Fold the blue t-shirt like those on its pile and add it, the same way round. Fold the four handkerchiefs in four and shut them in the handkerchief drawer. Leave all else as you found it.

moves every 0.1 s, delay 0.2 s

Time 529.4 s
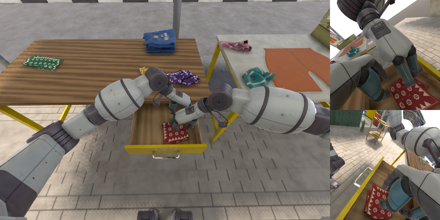C556 R526644327500600503400500498034t521531653i530585654m506585654e652578279 L523646348500600497400500498032t521468653i530415655m506415655e403613296 E500556

R480468500e490493519 L481468500
R481471499e490492519 L482471500
R488481500 L489481500
R496493500 L495494500
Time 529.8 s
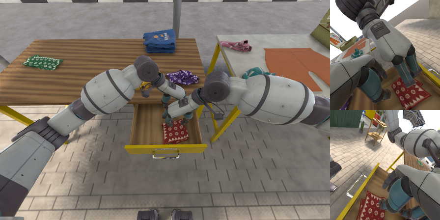C556 R517631327500600503400500498036t521530653i530586654m506586654e648576286 L514632348500600497400500498035t521470653i530414655m506414655e396608297 E500556

hold
hold
hold
hold
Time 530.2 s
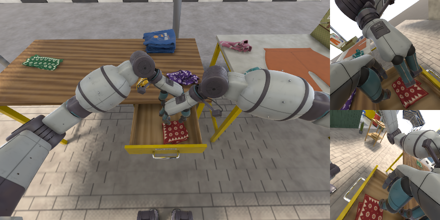C556 R515627327500600503400500498036t521530653i530586654m506586654e646574290 L512629348500600496400500498035t521470653i530414655m506414655e393606297 E500556

hold
hold
L500500500
hold
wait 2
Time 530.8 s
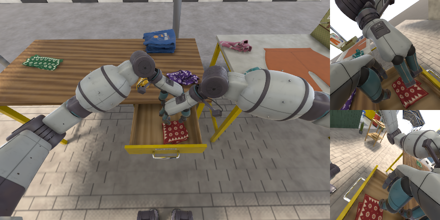C556 R515627327500600503400500498036t521530653i530586654m506586654e647574289 L512629348500600496400500498035t521470653i530414655m506414655e393606297 E500556

B500501500
B501503500
B501505500
B502507500
B502508499
B502509499
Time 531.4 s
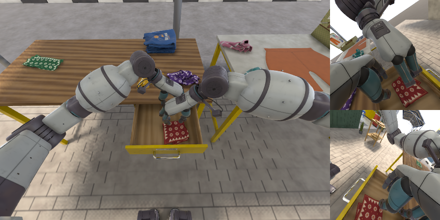C556 R515627327499600503400500498036t521530653i530586654m506586654e647574289 L512629348500600496400500498035t521470653i530414655m506414655e393606297 E500556

B503511499
L500500500 B503512499
B504514499
B504515499
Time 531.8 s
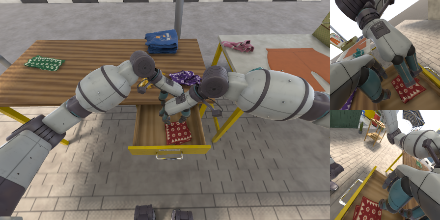C555 R515627327499600503400499498036t521530653i530586654m506586654e647575290 L512629348500600496400500498035t521470653i530414655m506414655e394606297 E500556

B504517499
B504518499
B505520499
B506521499
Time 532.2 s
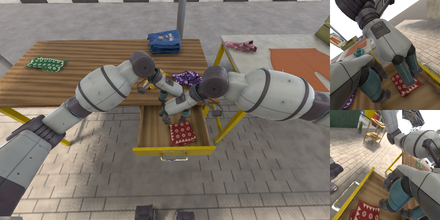C556 R515627327499600503400500498036t521530653i530586654m506586654e647574289 L512629348500600496400500498035t521470653i530414655m506414655e394606297 E500556

B506523499
B506524499
B506525498
B507526498
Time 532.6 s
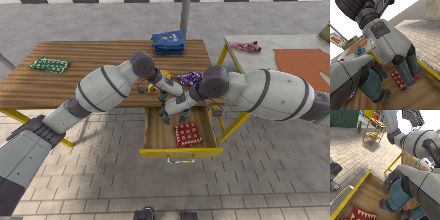C556 R515627327499600503400500498036t521530653i530586654m506586654e648574289 L512629348500600496400500498035t521470653i530414655m506414655e394605297 E500556

B507528498
B507529499
B507530498
B508531498
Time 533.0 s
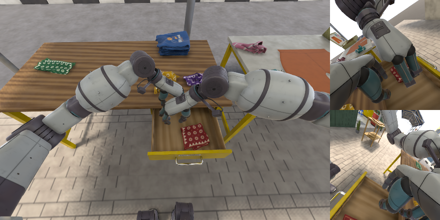C556 R515627327499600503400500498036t521530653i530586654m506586654e648574289 L512629348500600496400500498035t521470653i530414655m506414655e395606297 E500556

B508533498
B509534498
B509535498
B509535498
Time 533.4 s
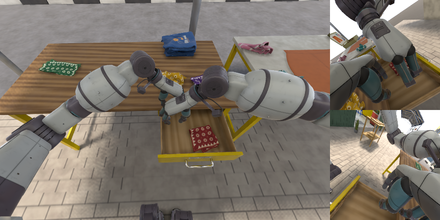C556 R515627327499600503400500498036t521530653i530586654m506586654e648574289 L512629348500600496400500498035t521470653i530414655m506414655e395606297 E500556

B509536498
B509537498
B509538498
B510538497
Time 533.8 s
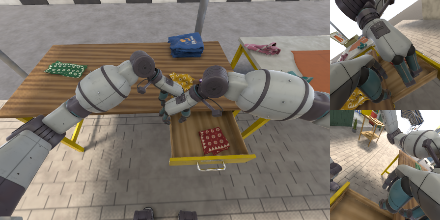C556 R515627327500600503400500498036t521530653i530586654m506586654e648575289 L512629348500600496400500498035t521470653i530414655m506414655e395606297 E500556

B510539497
B510540498
B510541498
B511541497
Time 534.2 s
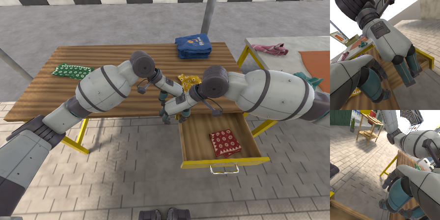C556 R515627327500600503400500498036t521530653i530586654m506586654e649574289 L512629348500600496400500498035t521470653i530414655m506414655e395606297 E500556

B511541497
B511542498
B510542498
B510542497
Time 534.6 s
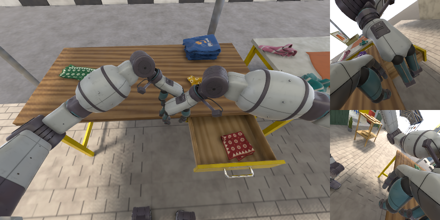C556 R515627327500600503400500498036t521530653i530586654m506586654e649574289 L512629348500600496400500498035t521470653i530414655m506414655e396606297 E500556

B511543497
B511543497
B511543498
B511543498
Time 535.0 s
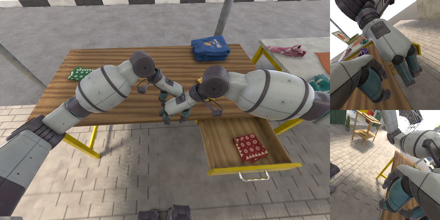C555 R515627327500600503400500498036t521530653i530586654m506586654e649575289 L512629348500600496400500498035t521470653i530414655m506414655e395606297 E500556

B511543497
B511543497
B511543497
B511543498
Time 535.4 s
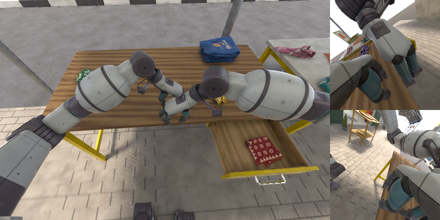C556 R515627327500600503400500498036t521530653i530586654m506586654e649574289 L512629348500600496400500498035t521470653i530414655m506414655e395606296 E500556

B511542498
B511542498
B510542497
B510542497
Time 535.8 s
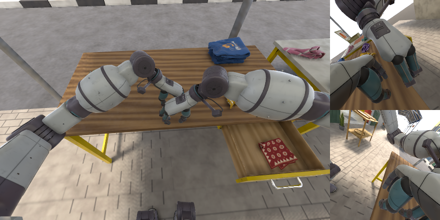C556 R515627327500600503400500498036t521530653i530586654m506586654e649574289 L512629348500600496400500498035t521470653i530414655m506414655e396606296 E500556

B510541497
B510540498
B510539498
B510539498
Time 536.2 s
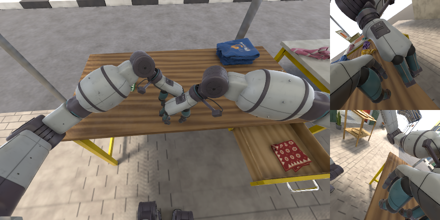C556 R515627327500600503400500498036t521530653i530586654m506586654e649575289 L512629348500600496400500498035t521470653i530414655m506414655e395606297 E500556

B510539497
B510538497
B510537498
B509536498
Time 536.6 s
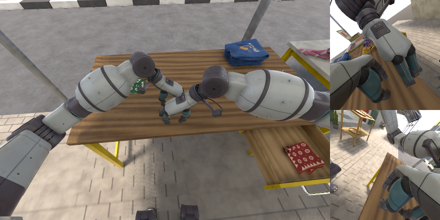C556 R515627327500600503400500498036t521530653i530586654m506586654e648574289 L512629348500600496400500498035t521470653i530414655m506414655e395606296 E500556

B509535498
B508534498
B508533498
B508532498
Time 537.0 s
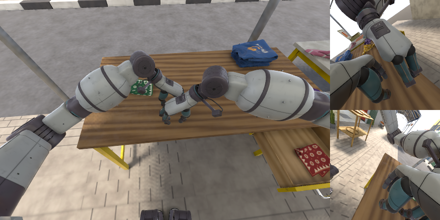C556 R515627327500600503400500498036t521530653i530586654m506586654e648575289 L512629348500600496400500498035t521470653i530414655m506414655e395606297 E500556

B508531498
B508530498
B507529498
B507528498
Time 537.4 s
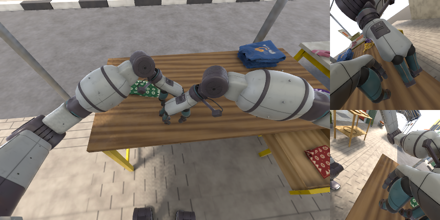C556 R515627327500600503400500498036t521530653i530586654m506586654e648574289 L512629348500600496400500498035t521470653i530414655m506414655e395606297 E500556

B507526499
B506525499
B506524499
B506522498
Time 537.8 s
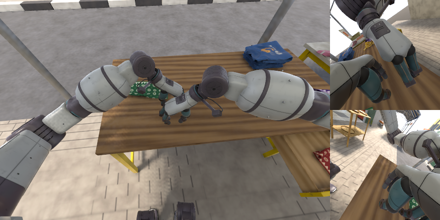C556 R515627327500600503400500498036t521530653i530586654m506586654e648575289 L512629348500600496400500498035t521470653i530414655m506414655e395606297 E500556

B505521499
B505519499
B505518499
R500500500 B504517499
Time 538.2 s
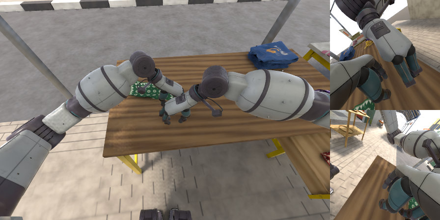C556 R515627327500600503400500498036t521530653i530586654m506586654e648574289 L512629348500600496400500498035t521470653i530414655m506414655e394606297 E500556

B503515499
B503514499
B503512499
B503511499
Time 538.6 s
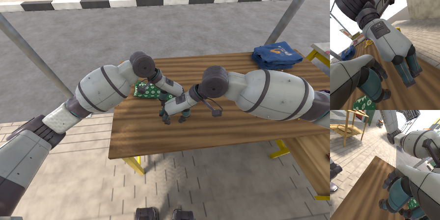C556 R515627327500600503400500498036t521530653i530586654m506586654e647575289 L512629348500600496400500498035t521470653i530414655m506414655e394606297 E500556

B503509499
B502507500
B501505500
B501504500
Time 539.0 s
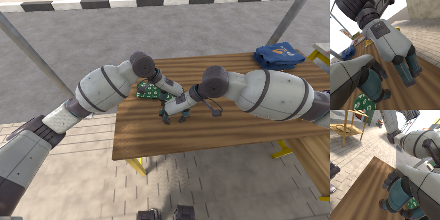C556 R515627327500600503400500498036t521530653i530586654m506586654e647575289 L512629348500600496400500498035t521470653i530414655m506414655e394606297 E500556

B501503500
hold
hold
hold
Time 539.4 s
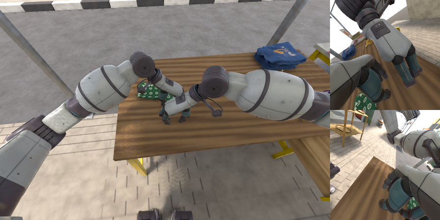C556 R515627327500600503400500498036t521530653i530586654m506586654e647575290 L512629348500600496400500498035t521470653i530414655m506414655e393606297 E500556

hold
R494501515t500499500i500501500m500501500 L495501515t501502500i500499500m500499500
R488502531 L490502531
R484503539 L487503541
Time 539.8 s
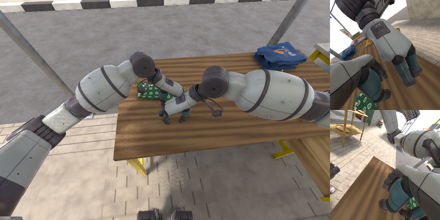C556 R515627327500600503400500498036t521530653i530586654m506586654e646575290 L512629348500600496400500498036t521470653i530414655m506414655e393606297 E500556

R484503539500501500500t500499500 L487504540500501500500
R485503538 L488502539
R486502537e478501521 L488501538
R485502537501501500500e477500521 L488501537
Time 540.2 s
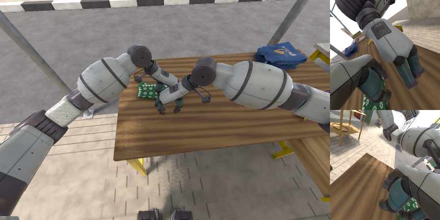C556 R509628342500600503400500499037t521529653i530587654m506587654e638577297 L507630364500600496400500499038t522471653i530413655m506413655e396603300 E500556

R485502538e477500520 L487502538
R485503537 L488503539
R485503537 L488502539501501500500
R485502537501501500500 L488501538
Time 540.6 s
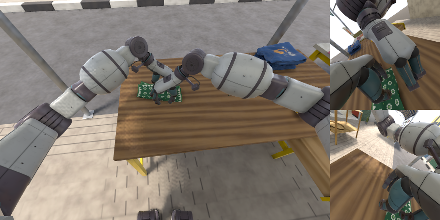C556 R503630359500600502400500500038t521529653i530587654m506587654e629578306 L502631380500600496400500499038t522471653i530413655m506413655e399600306 E500556

R486503535 L489503536
R491508524 L493508524
R496513511 L496513511
R499515504 L499515504
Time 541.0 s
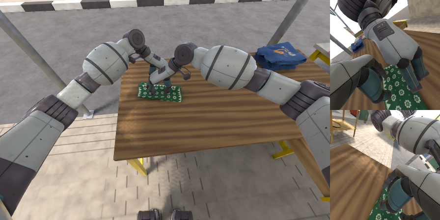C556 R497631373500600503400500500038t521529653i530587654m506587654e618579314 L497633396501600496400501500038t522471653i530413655m506413655e405596312 E500556

R499514502 L500513503
R499509501 L499509502
R500504501
Re501496501
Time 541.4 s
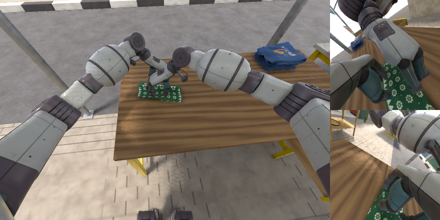C556 R496637376500600503400500500038t521529653i530587654m506587654e614582315 L496638398500600496400500500038t522471653i530413655m506413655e407597313 E500556

hold
hold
R500503501500501500500 L501504500499501500500t500499500
R499506502501502500500 L500507500499502500500
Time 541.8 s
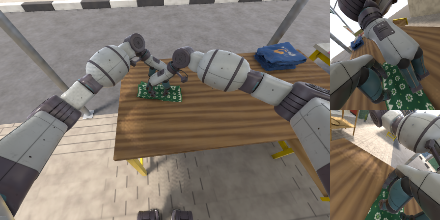C556 R496637376500600503400500500038t521529653i530587654m506587654e614581315 L496639398500600497400500500038t522471653i530413655m506413655e407597312 E500556

R499509502501503500500 L500508501500503500500
R499508502500503500500 L500508501500503501500
R500508502500503500500 L500508500499503501500
R500507502501503500500 L501507500499503500500
